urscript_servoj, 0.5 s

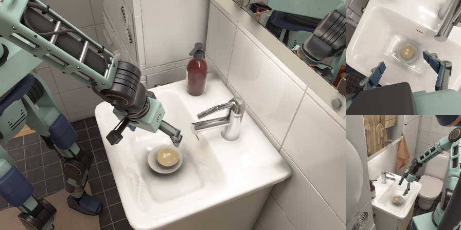R joints 37 51 41 113 -20 27 -78, 483 76 895, 3 37 -93, 100 -3 2, 122. Torso joints 438. Camera 728 -377 1520, -27 63 -73, 92 39 0
servoj([0.6404, 0.8971, 0.7181, 1.9680, -0.3542, 0.4681, -1.3545])
rq_move(30)
set_torso([0.438])

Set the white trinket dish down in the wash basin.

servoj([0.6530, 0.8578, 0.7632, 1.9638, -0.3260, 0.5309, -1.3518])
